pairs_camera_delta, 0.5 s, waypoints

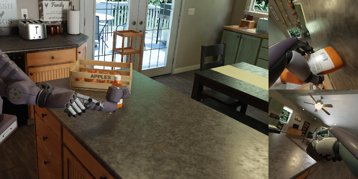R -177 100 1020, 64 67 38, 76 -46 -46, 0, tips 35 88 105, 29 118 140, 5 32 67, -9 30 61, -22 31 56. L -108 38 1674, -46 5 89, -88 8 -46, 69, tips 16 0 140, 21 -84 140, 4 -84 140, -12 -84 136, -27 -85 121. Camera 766, 9 -92 -39

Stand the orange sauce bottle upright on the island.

R: position x=+0 y=+0 z=+0 thumb thumb_x=+0 thumb_y=+0 thumb_z=+0 index index_x=+1 index_y=-1 index_z=+0 middle middle_x=+0 middle_y=+0 middle_z=+0 ring ring_x=+0 ring_y=+0 ring_z=+0 little little_x=+0 little_y=+0 little_z=+0 | L: position x=+0 y=+1 z=+0 rotation rx=-0.1 ry=+0.0 rz=+0.0 grip=+29 thumb thumb_x=-1 thumb_y=+17 thumb_z=-1 index index_x=+0 index_y=-16 index_z=+0 middle middle_x=+0 middle_y=-15 middle_z=+0 ring ring_x=+0 ring_y=-15 ring_z=+0 little little_x=+0 little_y=-13 little_z=+0
